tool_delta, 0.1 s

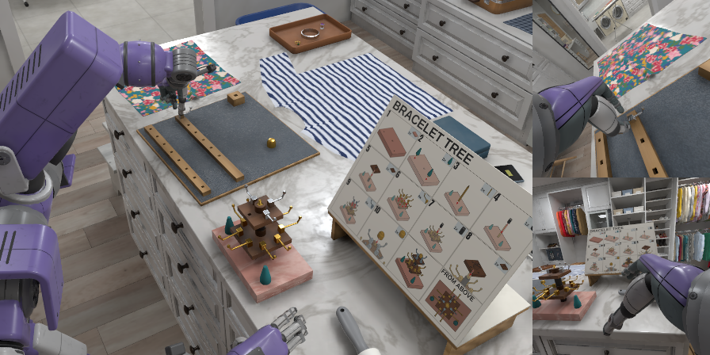R -6 863 612, 8 64 77, 88 -41 25, 96, tips 15 -12 123, 21 106 124, 4 106 125, -13 107 122. L -262 943 1437, 0 100 0, 56 0 -83, 10, tips 15 -29 124, 15 -65 125, 7 -43 74, -10 -40 66. Base. Camera 1904, 0 64 77, 100 0 0

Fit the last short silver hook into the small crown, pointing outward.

R500500500t500500500i500500500m500500500r500500500 L506500513500500500499t500500500i500500500m500500500r500500499 B500500500
